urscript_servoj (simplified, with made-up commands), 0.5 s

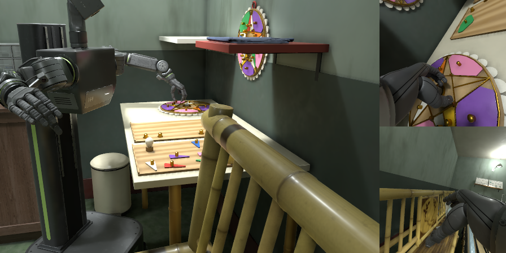R joints 114 125 -96 122 52 -38 61, 389 -576 259, 72 1 -69, 53 -65 55, 81, tips 13 -10 103, 18 89 104, 3 90 105, -11 90 102, -24 88 86. L joints 85 129 -99 106 107 -43 -30, 246 597 64, 0 1 -100, -100 -4 0, 30, tips 13 -18 104, 20 -60 105, 6 -61 105, -9 -34 55, -18 -33 49. Torso joints 576. Base. Camera 815 -1084 437, -27 92 -29, 96 29 1
right: servoj([1.9949, 2.1847, -1.6780, 2.1238, 0.9151, -0.6549, 1.0618])
right: rq_move(0)
right: set_thumb([0.013, -0.010, 0.103])
right: set_index([0.018, 0.089, 0.104])
right: set_middle([0.003, 0.090, 0.105])
right: set_ring([-0.011, 0.090, 0.102])
right: set_little([-0.024, 0.088, 0.086])
left: servoj([1.4783, 2.2506, -1.7209, 1.8519, 1.8752, -0.7502, -0.5250])
left: rq_move(159)
left: set_thumb([0.013, -0.018, 0.104])
left: set_index([0.020, -0.060, 0.105])
left: set_middle([0.006, -0.061, 0.105])
left: set_ring([-0.009, -0.034, 0.055])
left: set_little([-0.018, -0.033, 0.049])
set_torso([0.576])
set_base([0.000, 0.000, 0.0000])

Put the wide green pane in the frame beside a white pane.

right: servoj([1.9953, 2.1860, -1.6826, 2.1236, 0.9122, -0.6512, 1.0627])
left: servoj([1.3802, 1.8998, -1.6202, 1.9999, 1.5534, -0.6873, -0.0293])
left: set_thumb([0.013, -0.017, 0.104])
left: set_index([0.020, -0.061, 0.105])
set_torso([0.577])
set_base([0.000, 0.000, -0.0003])
